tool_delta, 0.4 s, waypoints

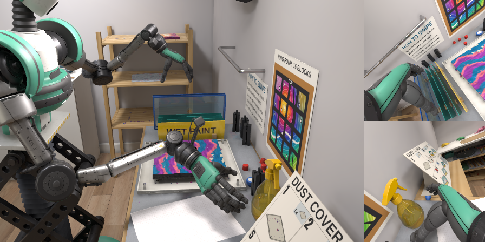R 148 487 691, 87 50 1, 1 0 -100, 96, tips 15 -21 118, 21 115 119, 4 115 120, -13 116 117, -28 113 96. L -29 333 1248, 0 100 0, -100 0 -5, 96, tips 15 12 123, 21 -106 124, 4 -106 125, -13 -107 122, -28 -104 102. Base. Camera 613, -1 39 92, 100 2 0

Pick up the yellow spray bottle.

R501502562502500500500t500500500i500500499m500501500r500500500l500500500 L500500500 B500500500
